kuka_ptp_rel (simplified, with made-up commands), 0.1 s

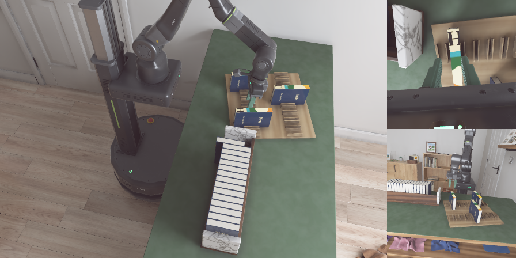R joints 8 40 84 -4 62 -19, 535 -146 185, -10 -5 -99, -23 97 -2, 33. Torso joints 504. Base. Camera 531 -1148 1281, -14 59 -80, 97 23 0

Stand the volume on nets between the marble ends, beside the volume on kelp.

PTP_REL {A1 -0.59, A2 1.80, A3 -2.64, A4 -0.25, A5 3.30, A6 0.54}
